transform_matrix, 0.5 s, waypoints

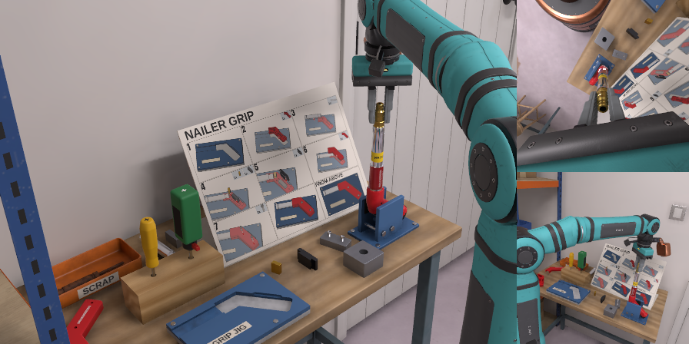R 480 319 1053, 0 0 -100, -43 90 0, 18. Base. Camera -683 -73 1615, 75 44 -49, 48 -87 -4
matrix: -0.901 -0.434 -0.001 0.480 -0.434 0.901 -0.002 0.319 0.002 -0.001 -1.000 1.053; gripper: 0.018
base: 0.000 0.000 0.000

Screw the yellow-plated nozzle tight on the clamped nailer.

matrix: -0.681 0.732 -0.003 0.481 0.732 0.681 0.000 0.319 0.002 -0.003 -1.000 1.053; gripper: 0.000
base: 0.000 0.000 -0.001
